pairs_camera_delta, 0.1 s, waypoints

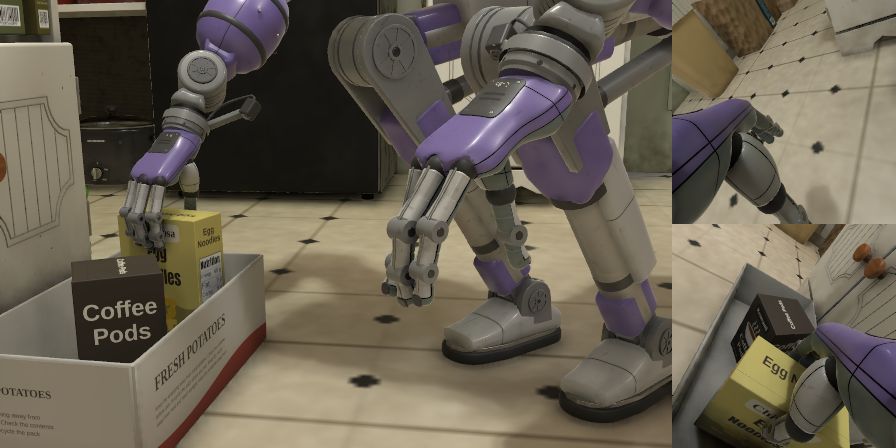R -219 14 1051, 2 97 23, -47 21 -86, 54, tips 14 10 124, 21 79 125, 4 80 126, -12 80 122. L 91 31 569, 2 97 22, 82 -14 55, 96, tips 15 12 123, 21 -106 124, 4 -106 125, -13 -107 122. Camera 413, -2 -97 -22

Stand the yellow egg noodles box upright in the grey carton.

R: position x=+0 y=-10 z=-2 grip=+6 thumb thumb_x=+0 thumb_y=-2 thumb_z=+0 index index_x=+0 index_y=+3 index_z=+0 middle middle_x=+0 middle_y=+2 middle_z=+0 ring ring_x=+0 ring_y=+4 ring_z=+0 | L: position x=+0 y=+0 z=+0 rotation rx=+0.1 ry=+0.0 rz=-0.1
